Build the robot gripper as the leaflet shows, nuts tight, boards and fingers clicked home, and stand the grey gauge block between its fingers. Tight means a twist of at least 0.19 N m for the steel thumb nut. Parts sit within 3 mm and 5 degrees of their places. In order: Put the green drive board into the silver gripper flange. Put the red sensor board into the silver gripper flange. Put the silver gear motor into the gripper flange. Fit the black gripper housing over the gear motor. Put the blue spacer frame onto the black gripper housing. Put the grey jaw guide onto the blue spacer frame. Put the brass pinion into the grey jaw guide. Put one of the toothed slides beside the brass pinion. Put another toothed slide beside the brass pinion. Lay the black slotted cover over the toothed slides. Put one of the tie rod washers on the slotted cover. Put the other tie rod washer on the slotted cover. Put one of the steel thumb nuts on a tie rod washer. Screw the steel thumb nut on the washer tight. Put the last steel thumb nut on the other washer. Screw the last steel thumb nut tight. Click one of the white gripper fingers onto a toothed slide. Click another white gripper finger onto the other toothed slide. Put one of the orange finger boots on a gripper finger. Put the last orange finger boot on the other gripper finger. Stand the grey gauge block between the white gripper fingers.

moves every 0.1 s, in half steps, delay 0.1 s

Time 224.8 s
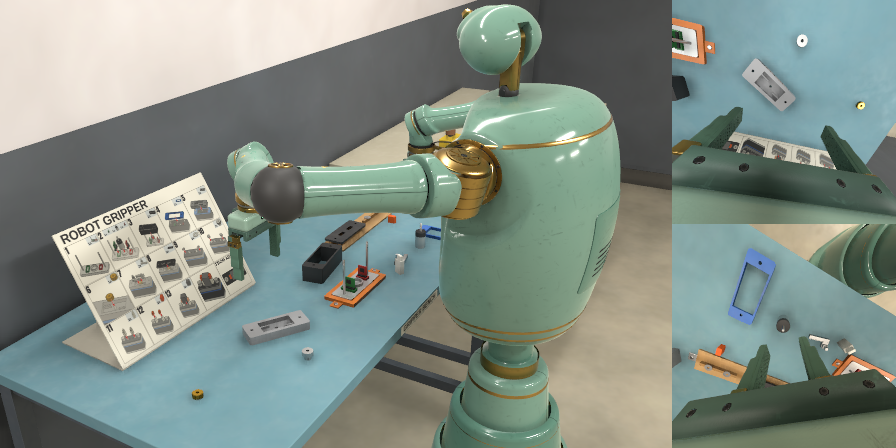C524 R549676676500600499520499402042e614622708 L454665569500600500448500415110e474597500

R500514498500462500505
R500514500500464500500
R500514500500464500500
R502514500500464500500
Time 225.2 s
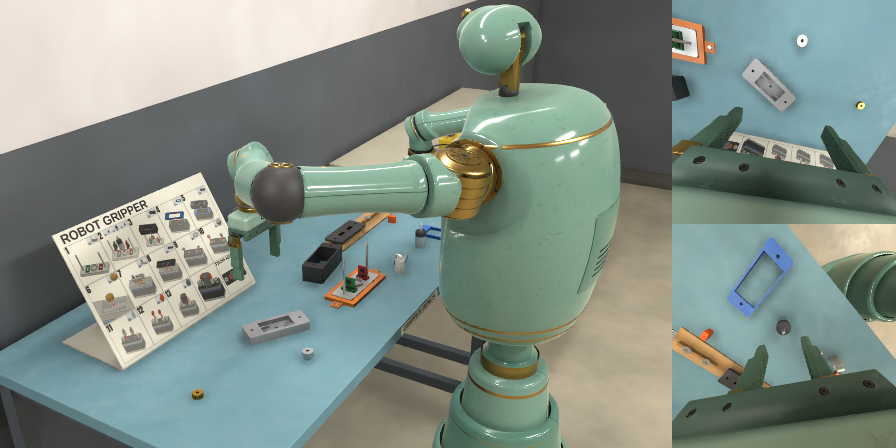C524 R549680676501600499547499412047e614624708 L454665569500600500448500415110e474597500

R502516500502464500500
R502516500502464500500
R500516500500464500500
R500518498500466500500
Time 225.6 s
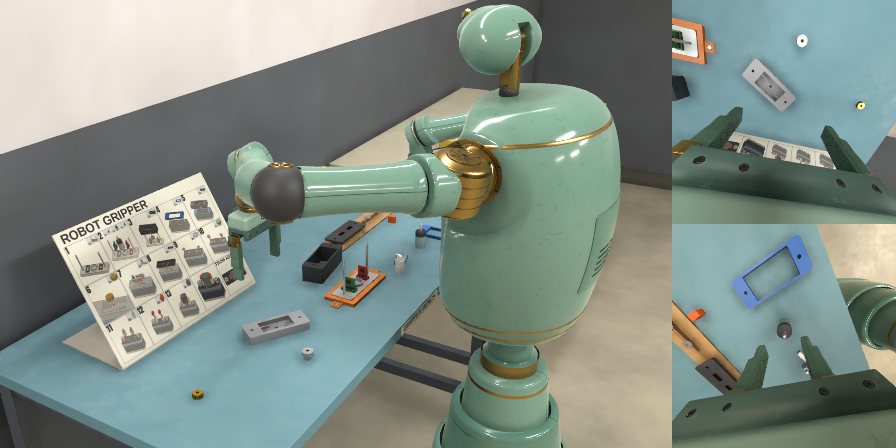C524 R549683676501600500569500428047e615626707 L454665569500600500448500415110e474597500

R500516498500470502500
R502514498500476500500
R502512500500480500500
R500510500500486500500
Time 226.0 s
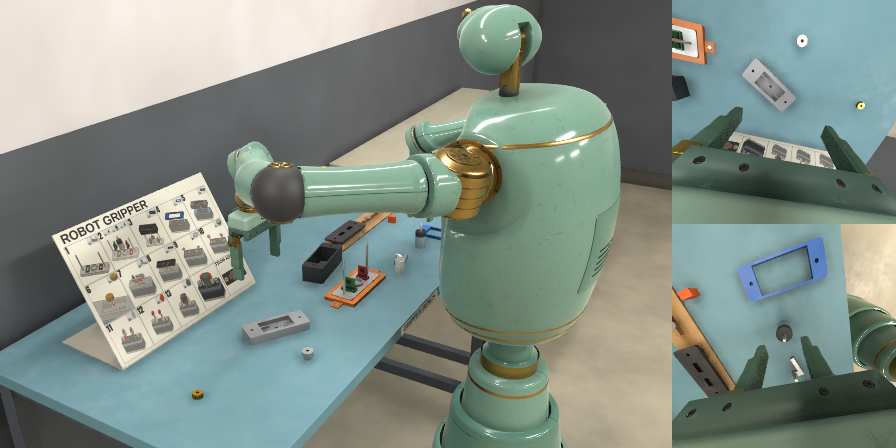C524 R549687676500600500583500444047e615628707 L454665569500600500448500415110e474597500

R500508500500494500500
R500504500500498500500
hold
hold
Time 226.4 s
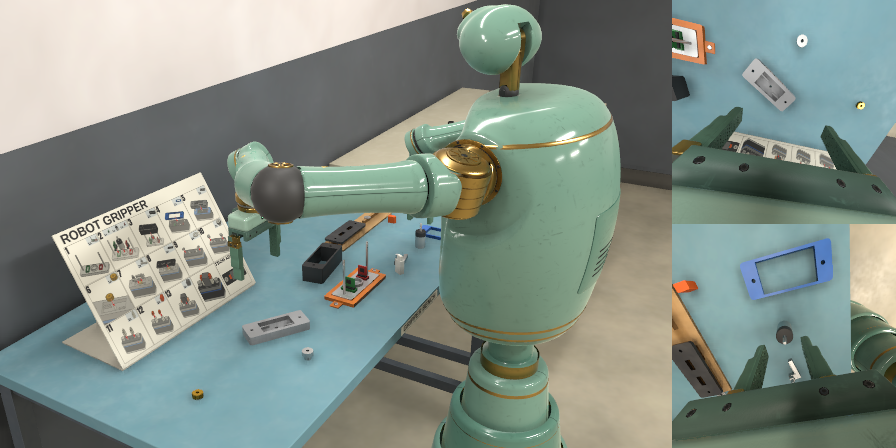C524 R549688676500600500586500448047e615629706 L454665569500600500448500415110e474597500

hold
hold
R502498498
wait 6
R500508500
R502518500
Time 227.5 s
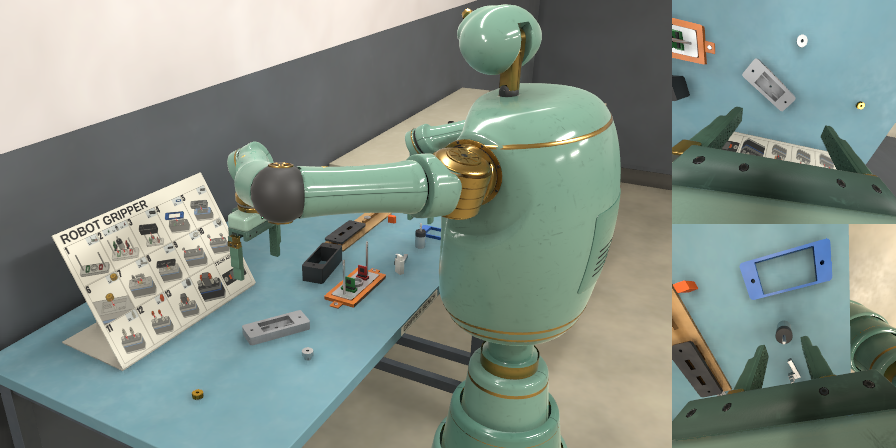C524 R549688676500600500586500448047e615629706 L454665569500600500448500415110e474597500

R502532500
R502542500
R500544500
R500540500
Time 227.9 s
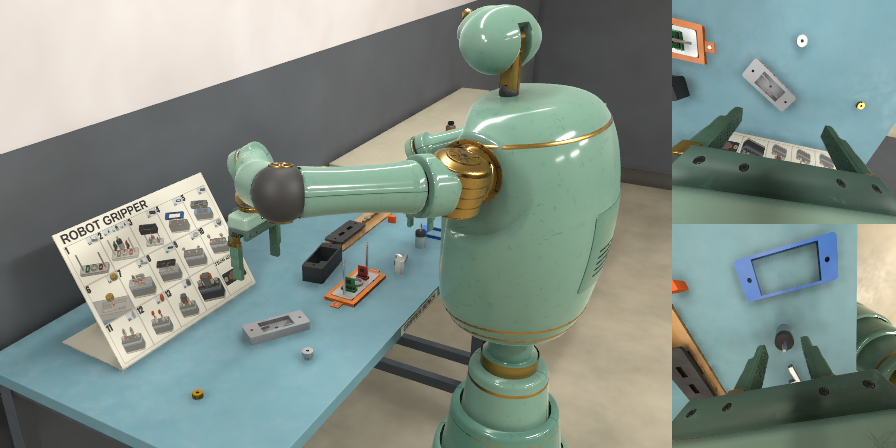C524 R549695676501600500586499448047e615632705 L454665569500600500448500415110e474597500

R502530500
R502518498
R502508500
R500502500
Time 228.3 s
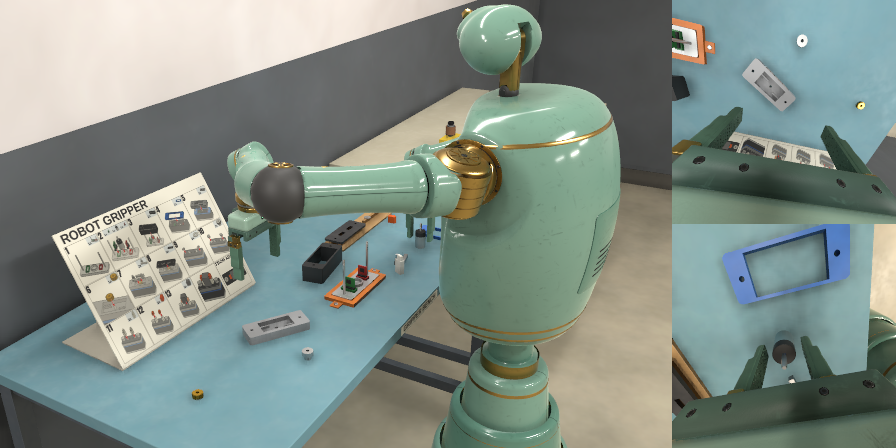C524 R549702676501600500585499448047e615635704 L454665569500600500448500415110e474597500

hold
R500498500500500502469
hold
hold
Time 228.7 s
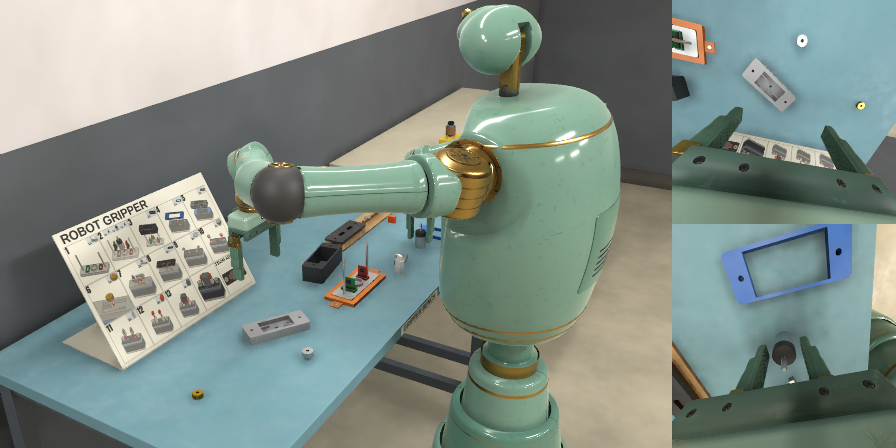C524 R549702676500600500585500448029e616635704 L454665569500600500448500415110e474597500

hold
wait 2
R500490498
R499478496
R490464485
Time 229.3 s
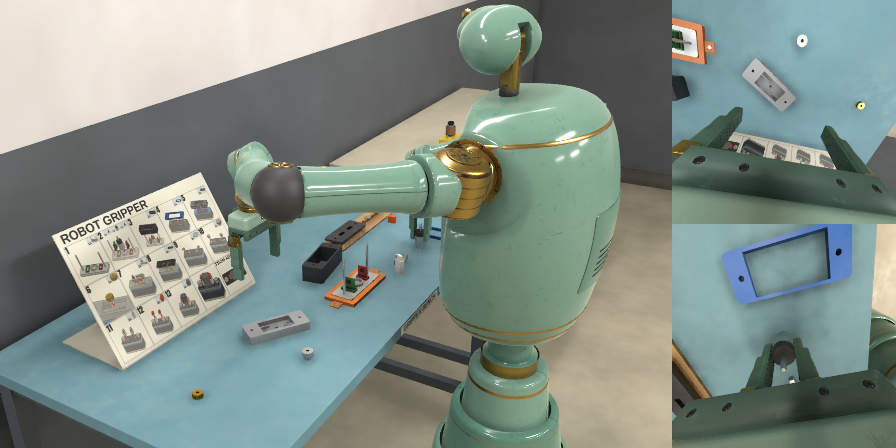C524 R549701676500600500585500448027e616635704 L454665569500600500448500415110e474597500

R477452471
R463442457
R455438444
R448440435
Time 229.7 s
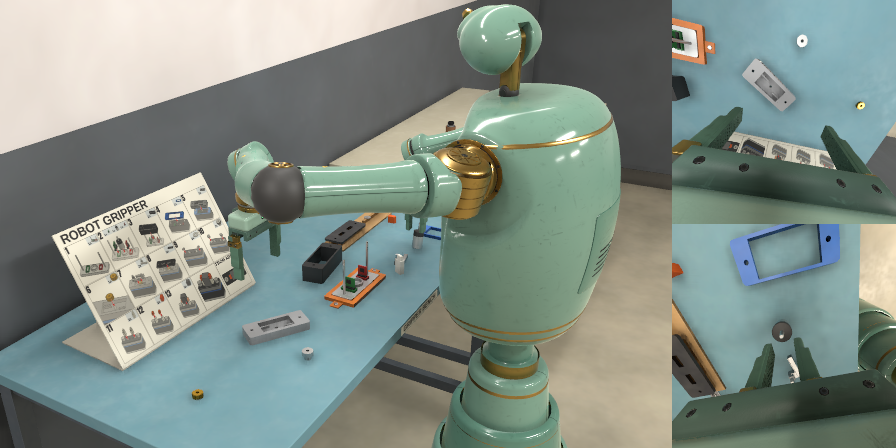C524 R545691670499600500586500448028e609633705 L454665569500600500448500415110e474597500

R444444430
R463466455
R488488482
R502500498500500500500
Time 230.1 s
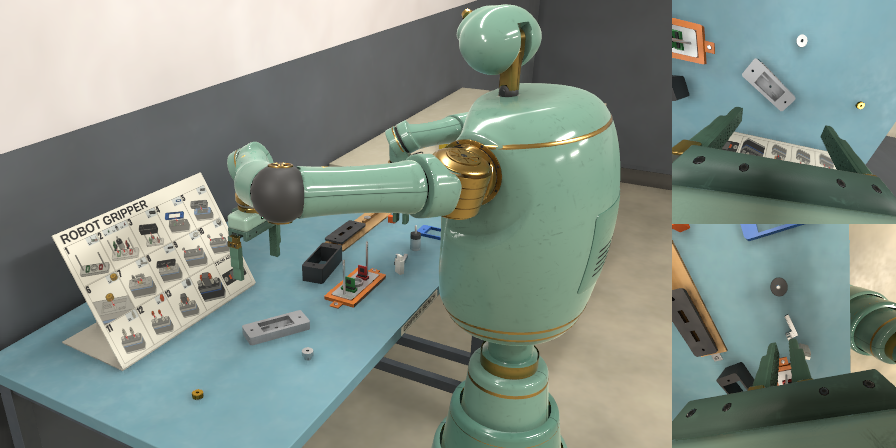C524 R534680658500600500586500448016e591631704 L454665568500600500448500415110e474597500

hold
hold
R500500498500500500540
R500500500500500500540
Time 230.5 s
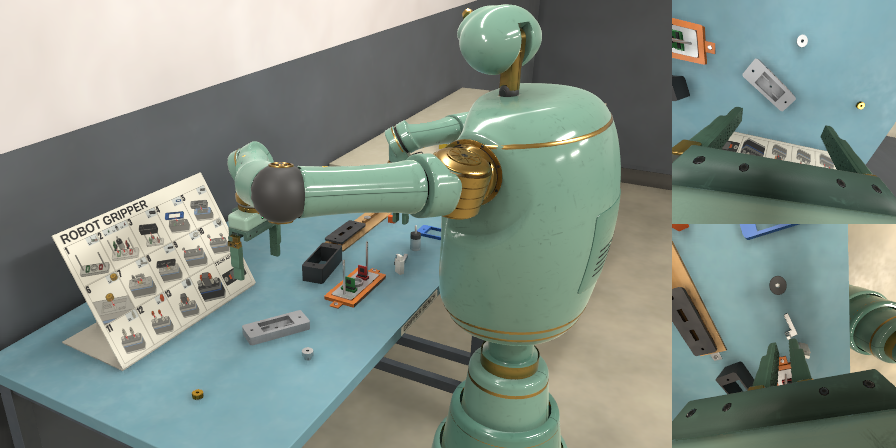C524 R535680657500600500586500448016e591631703 L454665569500600500448500415110e474597500

R502498500500500500540
R502498500500500500511
hold
R500500500
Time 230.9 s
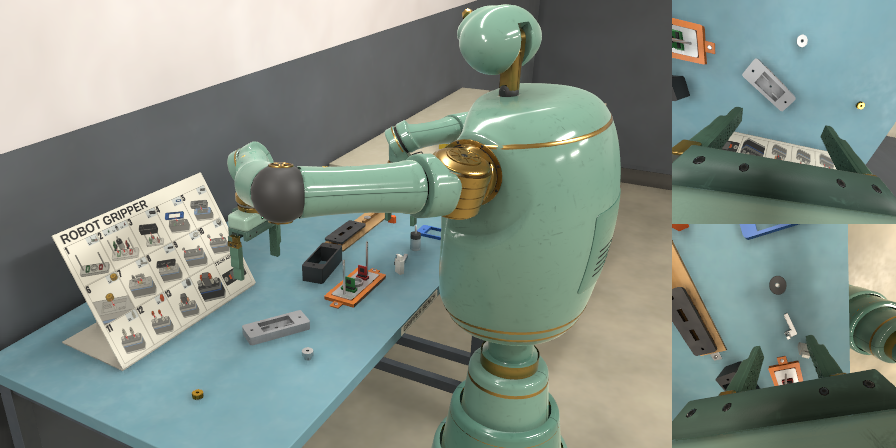C524 R535680657500600500586500448060e591631703 L454665569500600500448500415110e474597500

hold
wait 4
R504492502 L499492494
R509488509500500500494 L498484486
R519496525 L492486465
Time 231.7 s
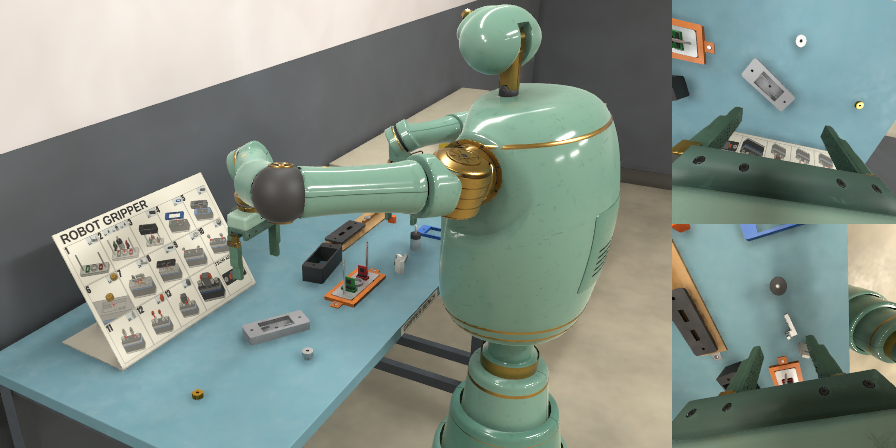C524 R535679658500600500586500448060e591630704 L454664568500600500448500415110e474596499

R531510538500498500493 L486492448
R538522547 L485500444
R538528549 L488506450
R531530540 L492510467
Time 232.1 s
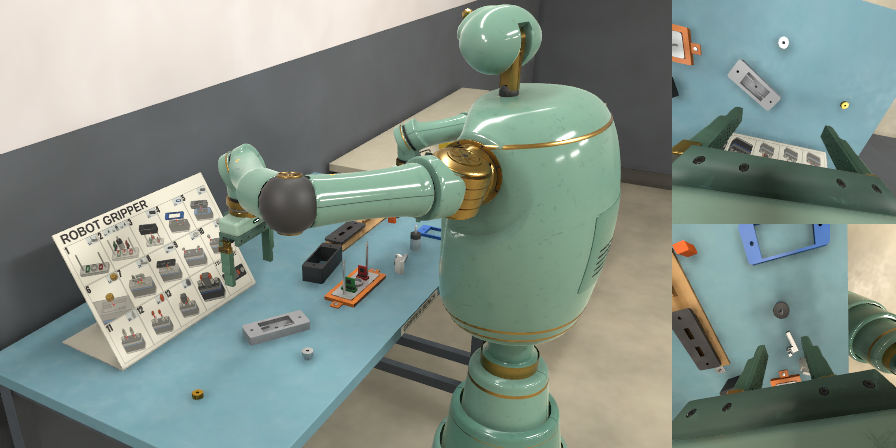C524 R541682667500600500586500449048e601630706 L451663557500600500448500415110e478597491

R524528531 L494510481
R516522520
R507514509 L500502498
hold
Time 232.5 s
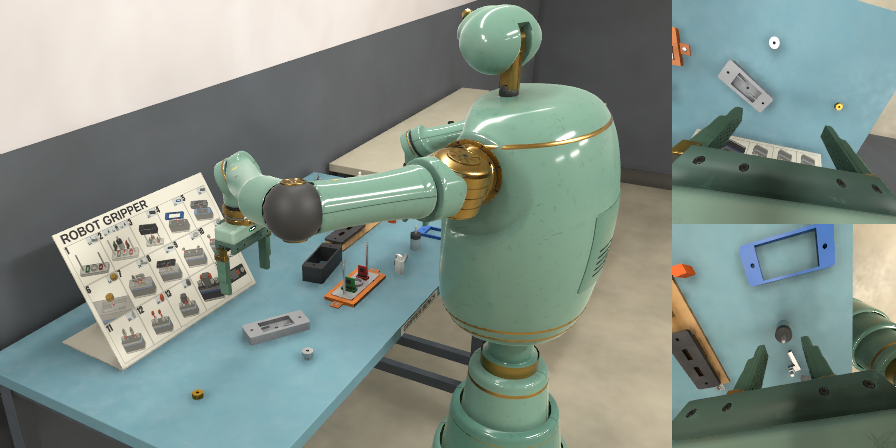C524 R546688673500600500586500449048e610630706 L450665554500600500448500415110e480599488

R502500500
hold
hold
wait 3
R498508498
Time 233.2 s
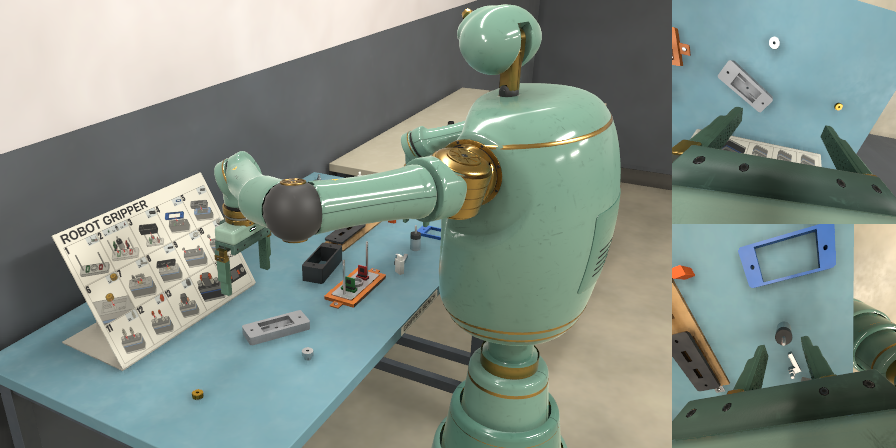C524 R546688673500600500586500449048e611631706 L450665554500600500448500415110e480599488

R498518498
R500532498
R500542500
R500546500
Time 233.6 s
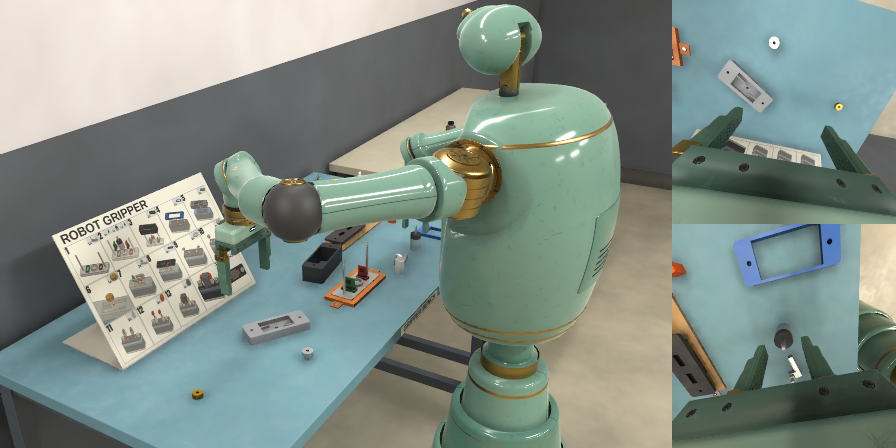C524 R546694672500600500586500449048e610633705 L450665554500600500448500415110e480599488

R500540500500498500500
R502530498
R502518500
R502508500
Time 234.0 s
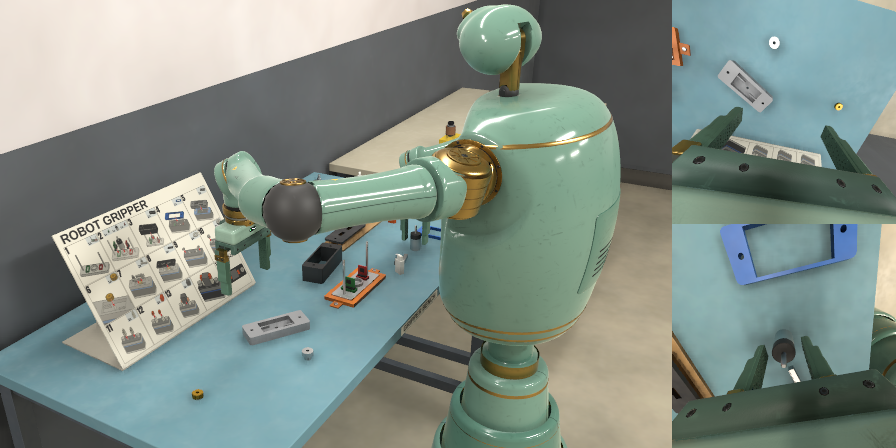C524 R546702672500600500586500450048e610637704 L450665554500600500448500415110e480599488

hold
hold
R500498500500500500468
hold
hold
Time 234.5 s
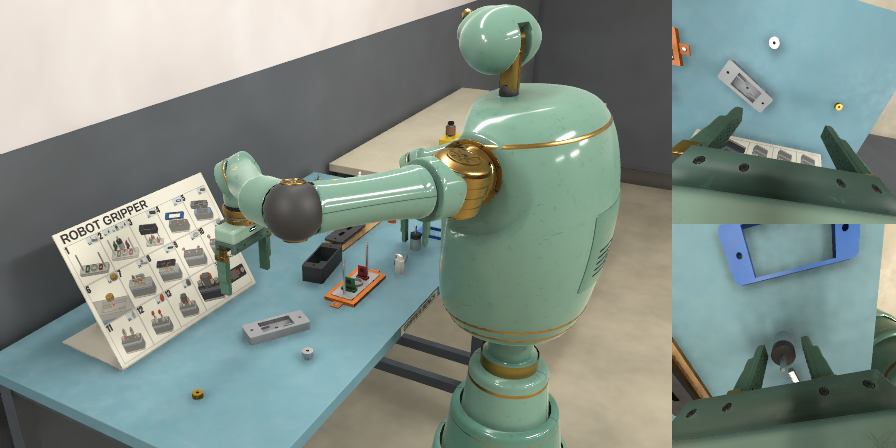C524 R546702672500600500586500450042e611637703 L450665554500600500448500415110e480599488

hold
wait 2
R500490498
R499480496
R489466489
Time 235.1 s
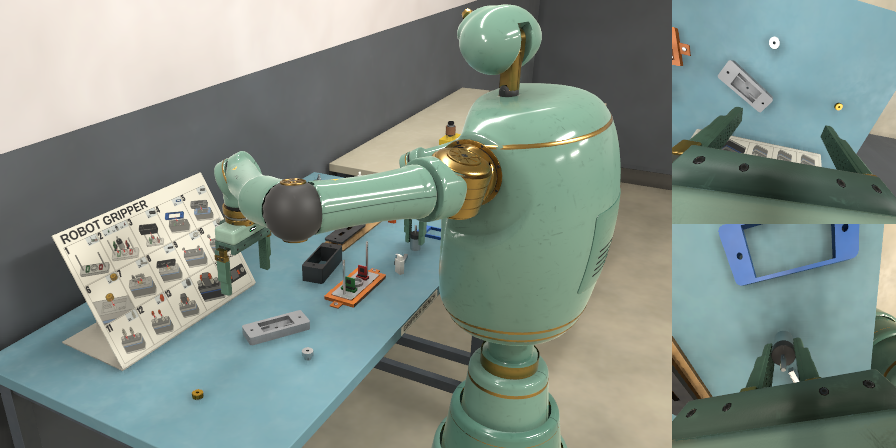C524 R546702672500600500586500450027e611637703 L450665554500600500448500415110e480599488

R481454477
R469442462
R458438448500502500500
R451438439
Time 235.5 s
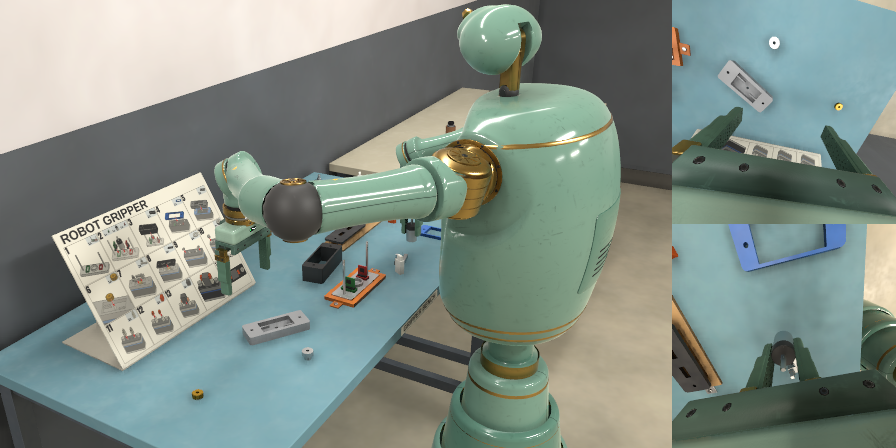C524 R542692667500600500586500450027e604635704 L450665554500600500448500415110e480599488

R450442433
R446446431
R444452430e407482472
R443460428
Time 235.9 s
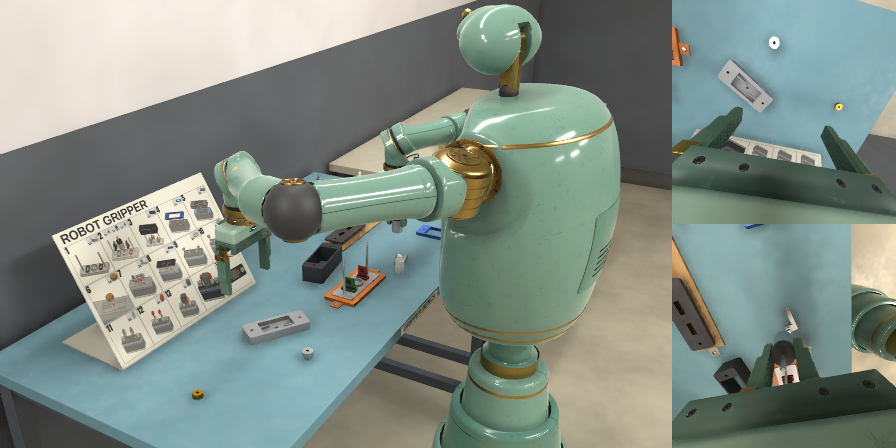C524 R531680653500600500586500449027e584630702 L450665554500600500448500415110e480599488

R439466426
R439476424500500502500
R439490424
R443514426e434516435
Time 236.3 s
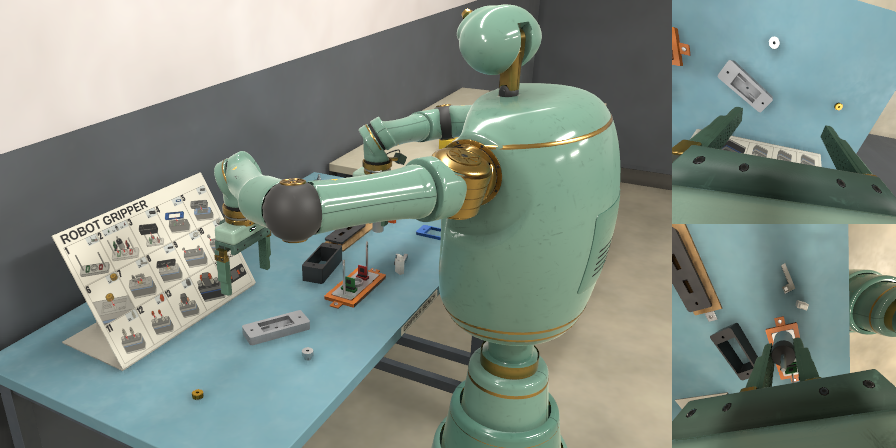C524 R518672637501600500586499449027e564625692 L450665554500600500448500415110e480599488

R448536435e452536435
R462554453
R479562471
R492558485
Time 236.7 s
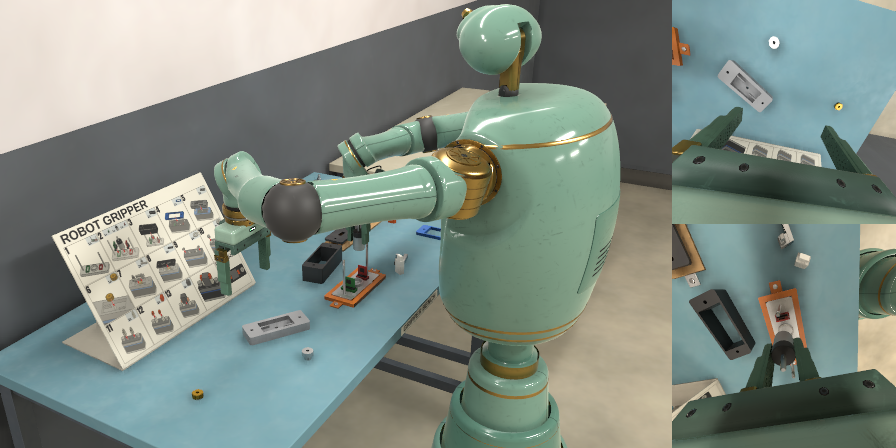C524 R506679623501600500586499449027e553631679 L450665554500600500448500415110e480599488

R497548494
R500534498
R500520500
R502508500
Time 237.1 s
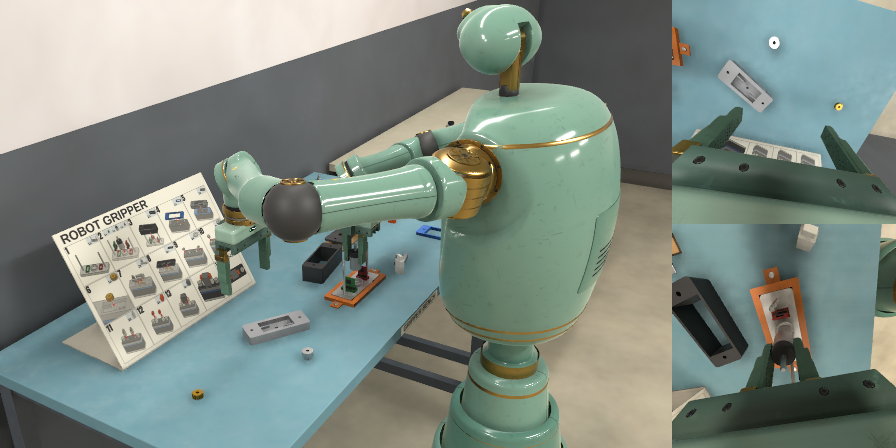C524 R505689621500600500586500449027e553638675 L450665554500600500448500415110e480599488

R502502500
hold
hold
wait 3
R501506496
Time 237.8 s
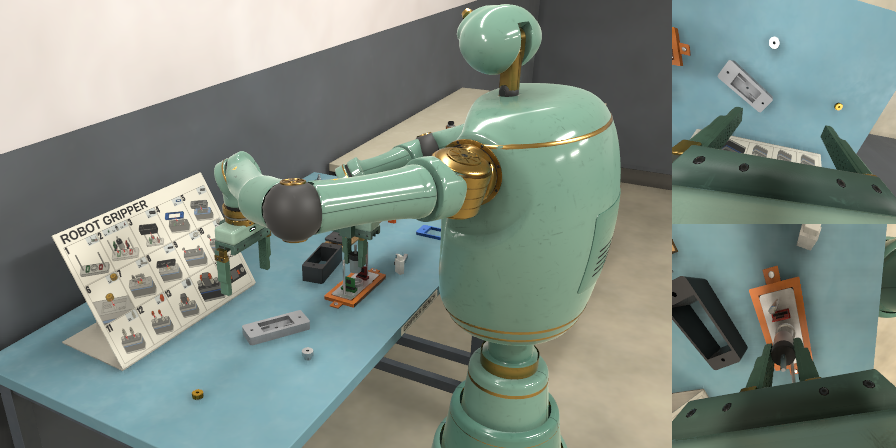C524 R505691621500600500586500449027e554639675 L450665554500600500448500415110e480599488

R501514494502498498500
R501522496
R500524498
R502518498
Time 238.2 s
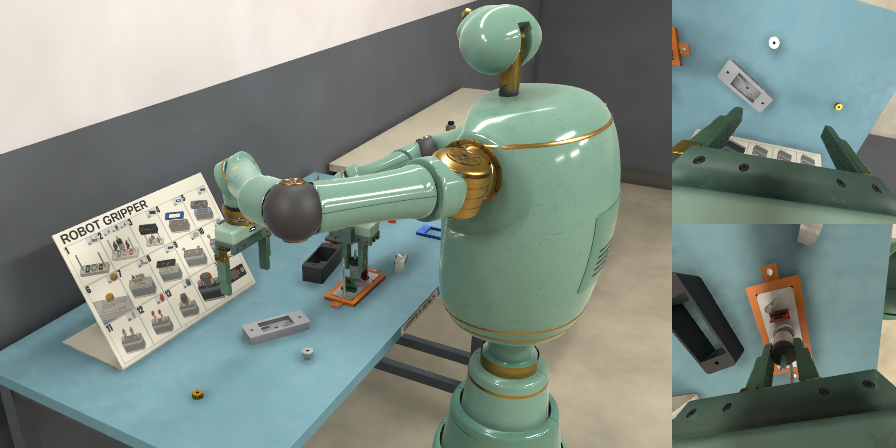C524 R505695620501600501586499449027e554641673 L450665554500600500448500415110e480599488

R502510498
R500506500
R500504500e502510496
R500504500
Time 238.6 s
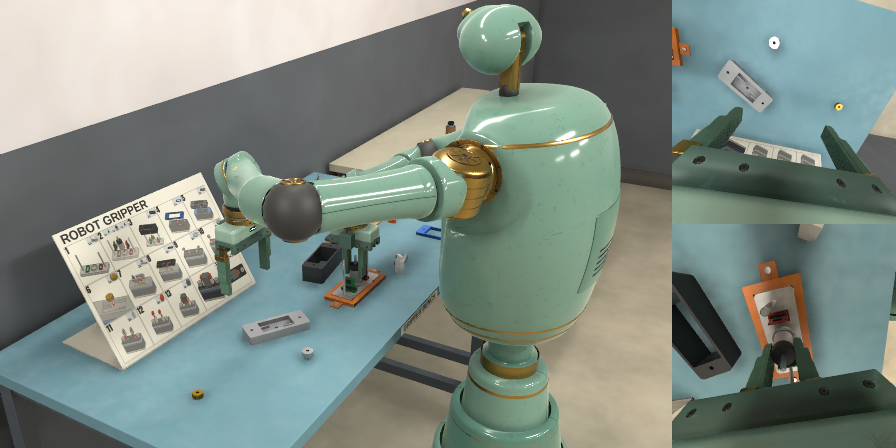C524 R505697620501600501586499450027e554643672 L450665554500600500448500415110e480599488

R502506498
R502508498
R502508500
R500504500
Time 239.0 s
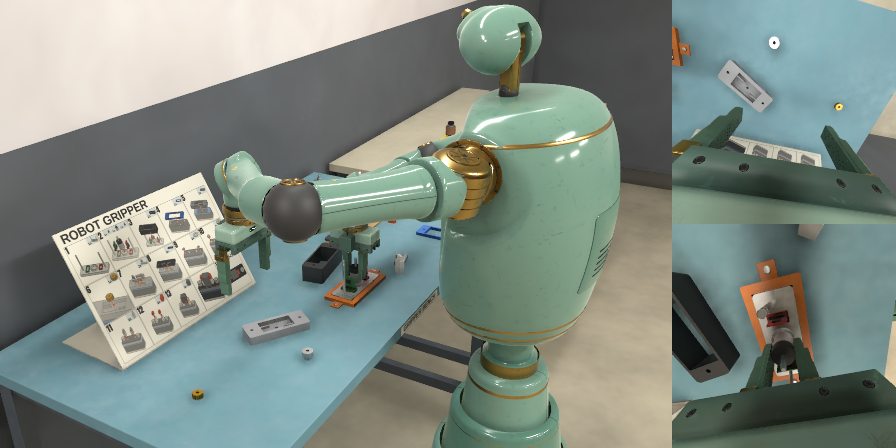C524 R505699620501600501586499449027e555644672 L450665554500600500448500415110e480599488

hold
hold
R500502500500500500511
hold
hold
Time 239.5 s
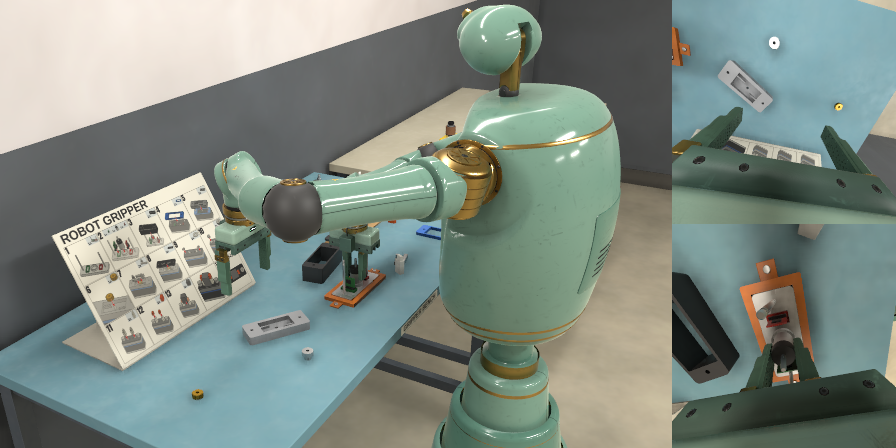C524 R505699620501600500586499449030e555645672 L450665554500600500448500415110e480599488

hold
hold
hold
R502490500
R502480500
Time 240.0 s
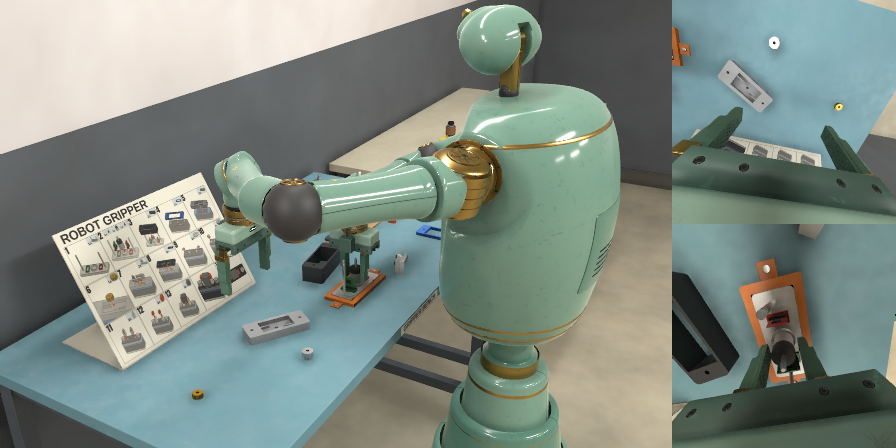C524 R505699620501600500586499449038e555645672 L450665554500600500448500415110e480599488

R500464500
R500448500
R495432505
R486428516500498498518
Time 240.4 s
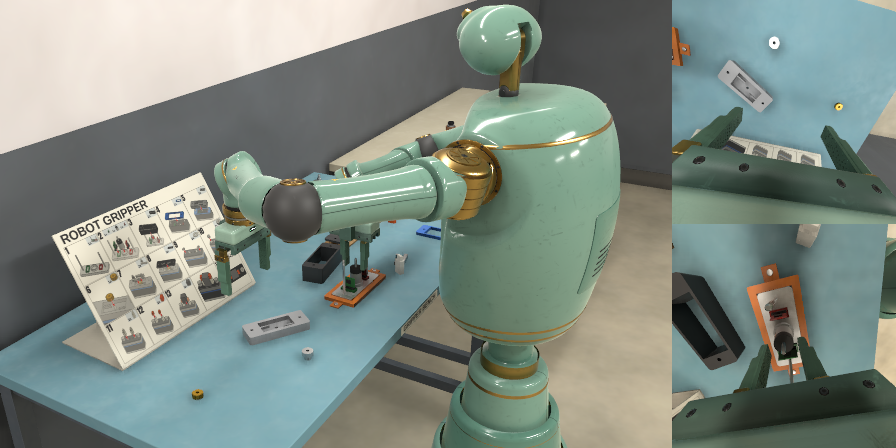C524 R505690620501600500586500450038e553640674 L450665554500600500448500415110e480599488

R467452540500494500500
R450484560498490500528e503498504
R443508569498488500500
R445522566500488500500
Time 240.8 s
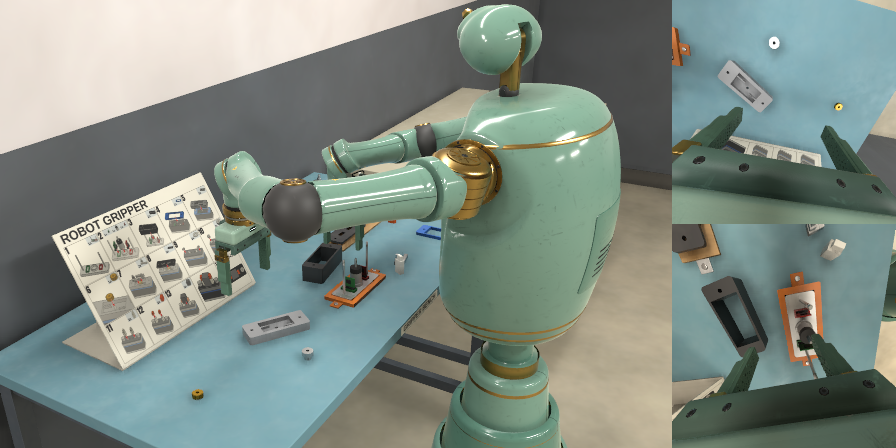C524 R496682629501600499589499454075e552633676 L450665554500600500448500415110e480599488

R452528558502488502500
R462528548502490502500
R471526537502494502500
R479526526502496502500
